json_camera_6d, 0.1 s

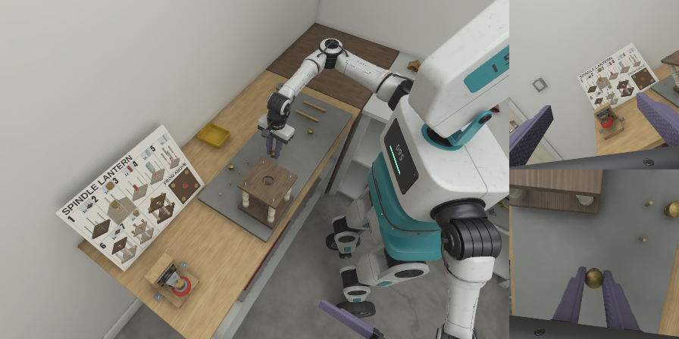R 74 -65 1170, -1 58 81, -80 -50 34, 25. L 124 338 618, -83 -42 37, 53 -37 76, 128. Base. Camera 1012, 2 -58 -82
{"right": {"position": [0.074, -0.065, 1.170], "rotation": [-0.602, 0.646, -0.469, -0.799, -0.496, 0.340], "gripper": 0.025}, "left": {"position": [0.124, 0.338, 0.618], "rotation": [0.183, -0.828, -0.530, 0.526, -0.373, 0.765], "gripper": 0.128}, "base": [0.000, 0.000, 0.000]}

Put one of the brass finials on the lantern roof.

{"right": {"position": [0.074, -0.079, 1.147], "rotation": [-0.464, 0.719, -0.517, -0.886, -0.386, 0.259], "gripper": 0.014}, "left": {"position": [0.124, 0.338, 0.618], "rotation": [0.183, -0.828, -0.530, 0.526, -0.373, 0.764], "gripper": 0.128}, "base": [0.000, 0.000, 0.000]}
